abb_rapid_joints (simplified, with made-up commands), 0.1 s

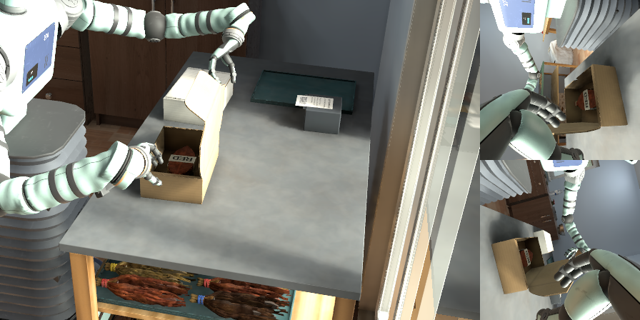R joints 35 55 6 88 152 -110 -58, 509 -307 204, 38 46 -80, -31 88 36, 42, tips 13 12 104, 18 67 105, 3 67 105. L joints 61 51 -22 71 154 -116 -77, 571 221 196, 34 -48 -81, 68 72 -14, 42, tips 13 -12 104, 18 -67 105, 4 -67 105. Torso joints 185. Base. Camera 835 -1504 982, -10 85 -51, 99 15 4
T_ROB_R: MoveAbsJ [34.6,55.3,6.1,88.1,151.7,-109.7,-58.3], v10, fine, tool0;
T_ROB_R: g_MoveTo 42.1;
T_ROB_R: Set_thumb [12.5,11.9,104.3];
T_ROB_R: Set_index [17.7,66.7,105.3];
T_ROB_R: Set_middle [3.5,66.7,105.5];
T_ROB_L: MoveAbsJ [60.5,51.5,-22.0,70.9,154.0,-116.4,-77.1], v10, fine, tool0;
T_ROB_L: g_MoveTo 41.9;
T_ROB_L: Set_thumb [12.6,-12.2,104.5];
T_ROB_L: Set_index [17.8,-66.7,105.1];
T_ROB_L: Set_middle [3.5,-66.7,105.2];
Set_torso [184.5];
Set_base [0.0,0.0,0.0];

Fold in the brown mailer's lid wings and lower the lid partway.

T_ROB_R: MoveAbsJ [42.2,52.6,0.1,84.1,151.2,-114.3,-61.7], v400, fine, tool0;
T_ROB_R: g_MoveTo 42.7;
T_ROB_R: Set_thumb [12.6,11.5,104.7];
T_ROB_R: Set_index [17.7,66.9,105.3];
T_ROB_R: Set_middle [3.5,66.9,105.5];
T_ROB_L: MoveAbsJ [60.5,51.5,-22.0,70.9,154.1,-116.4,-77.1], v10, fine, tool0;
T_ROB_L: g_MoveTo 42.2;
T_ROB_L: Set_thumb [12.8,-12.0,104.5];
T_ROB_L: Set_index [17.8,-66.5,105.1];
T_ROB_L: Set_middle [3.5,-66.9,105.2];
